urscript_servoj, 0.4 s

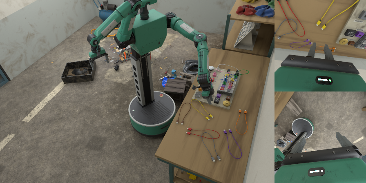R joints 153 -10 103 124 32 64 88, 262 -540 509, 0 0 -100, 0 -100 0, 110. L joints 86 2 -108 44 80 -68 -104, 819 58 190, 30 16 -94, -47 88 0, 30. Torso joints 776. Base. Camera 1621 -906 1471, -66 31 -68, 52 85 -12
servoj([2.6682, -0.1758, 1.7903, 2.1618, 0.5650, 1.1103, 1.5429]) # right
rq_move(0) # right
servoj([1.5012, 0.0416, -1.8791, 0.7743, 1.3955, -1.1941, -1.8215]) # left
rq_move(186) # left
set_torso([0.776])
set_base([0.000, 0.000, 0.0000])

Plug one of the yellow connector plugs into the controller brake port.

servoj([2.6693, -0.1774, 1.7883, 2.1578, 0.5622, 1.1161, 1.5449]) # right
servoj([1.4206, 0.0598, -2.1386, 0.9671, 0.8915, -0.8042, -1.5497]) # left
set_torso([0.774])
set_base([0.000, 0.000, -0.0004])
